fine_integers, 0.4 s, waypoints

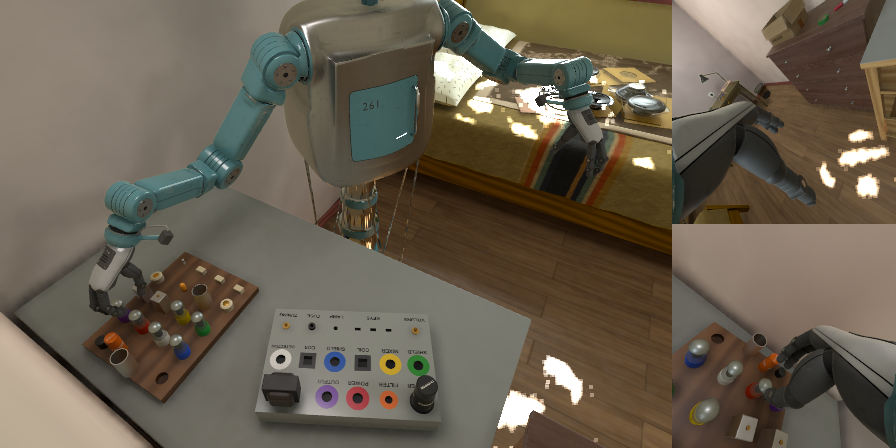R 227 -706 142, 0 0 -100, 43 -90 0, 43, tips 15 18 124, 24 76 126, 6 76 125. L 396 423 206, 0 0 -100, -100 0 0, 96, tips 15 12 123, 21 -106 124, 4 -106 125. Base. Camera 862 -517 816, -64 32 -70, 47 88 -3
22664,-70568,14243,-30620,-6868,-60,4287,1508,1796,12431,2353,7562,12565,622,7602,12531,39632,42276,20573,22210,-22212,14,9600,1513,1194,12311,2122,-10563,12425,412,-10616,12530,0,0,0

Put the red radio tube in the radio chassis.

21899,-71237,10313,-30793,-6455,-90,4273,1508,1895,12431,2353,7462,12565,626,7542,12499,39653,42286,20584,22212,-22212,-1,9600,1513,1194,12311,2122,-10563,12425,412,-10616,12530,-15,-4,-2
